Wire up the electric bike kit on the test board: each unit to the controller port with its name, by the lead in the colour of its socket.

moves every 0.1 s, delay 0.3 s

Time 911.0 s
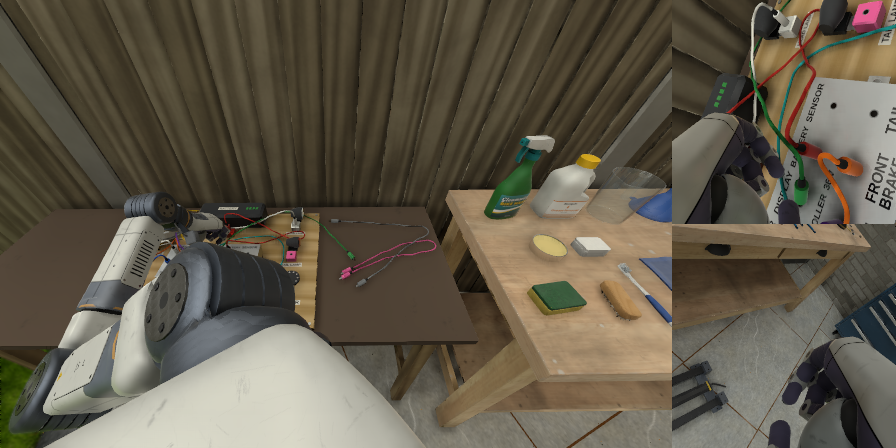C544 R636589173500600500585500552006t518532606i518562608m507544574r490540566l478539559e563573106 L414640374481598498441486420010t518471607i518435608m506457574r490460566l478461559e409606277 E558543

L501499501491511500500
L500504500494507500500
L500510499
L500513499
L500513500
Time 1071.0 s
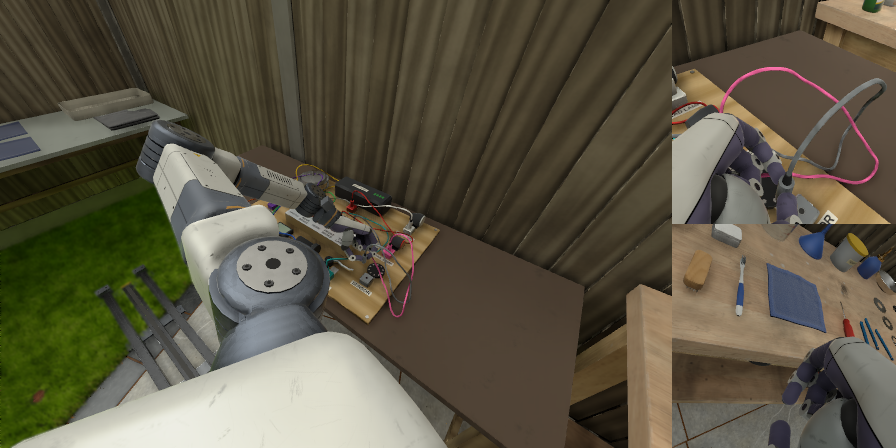C542 R623589149500600500594500535006t518532606i518562608m507544574r490540566l478539559e539574096 L522636363523573436406500466002t518465607i518442608m506455562r490457556l478458550e435552351 E569542

L504511489496508497500
L506515487495510496500
L506516488496509496500
L504514492498506498500
L501512496
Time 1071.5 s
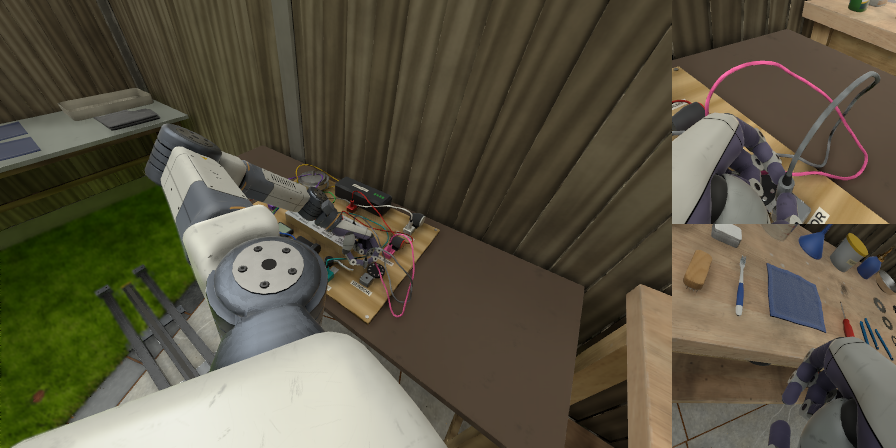C542 R623589149500600500594500535006t518532606i518562608m507544574r490540566l478539559e539574096 L523639360520571432404501472002t518465607i518442608m506455562r490457556l478458550e437555352 E569542

L499509499
L499508500
Lt501484491i503516490
Lt502481488i504519487
L500503500t502478486i504521485
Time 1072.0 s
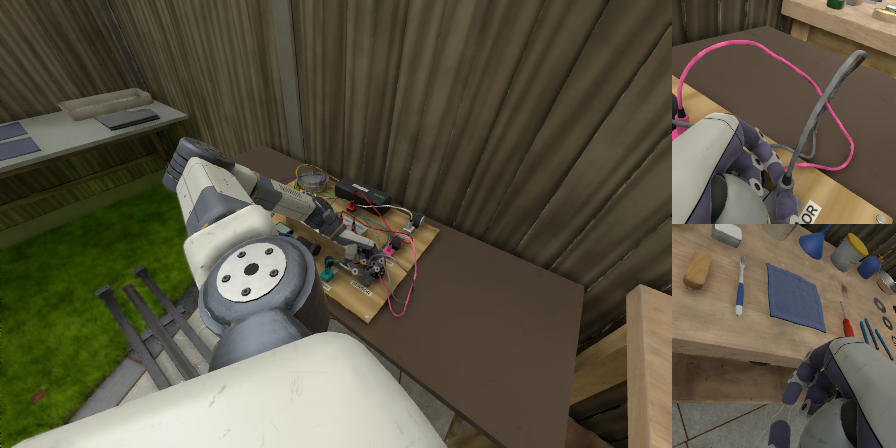C542 R623589149500600500594500535006t518532606i518562608m507544574r490540566l478539559e539574096 L524644358517568429402503479002t518465607i518442608m506455562r490457556l478458550e441561355 E569542

Lt502476483i504523482
Lt502473481i505525480
Lt503471478i506527477
hold
hold
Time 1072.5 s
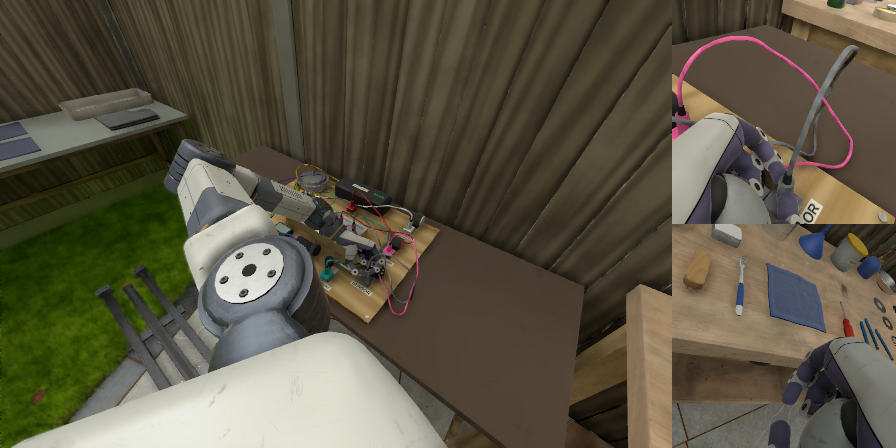C542 R623590149500600500594500535006t518532606i518562608m507544574r490540566l478539559e539574096 L524645358517568429402503479002t519465606i519442608m506455562r490457556l478458550e441562355 E569542

L500503499499500501500
L500504499499499501500
L500505499499497502500
L499506499500495501500
L498507499500492501500e488506491
